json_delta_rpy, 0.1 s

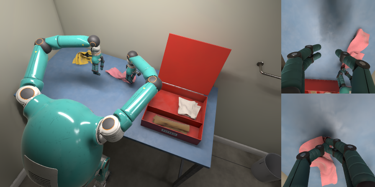R 580 -131 54, -3 1 -100, -96 28 3, 0, tips 0 -6 144, 12 2 146, -12 -1 144. L 485 66 164, -4 -6 -100, 100 -2 -4, 35, tips 0 27 145, 12 -25 147, -12 -25 146. Base. Camera -246 -440 1053, 59 16 -79, 35 -94 7

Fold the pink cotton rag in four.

{"right": {"position": {"x": -9.8, "y": -0.7, "z": 0.5}, "rotation": {"roll": 0.0, "pitch": -0.1, "yaw": 1.5}}}
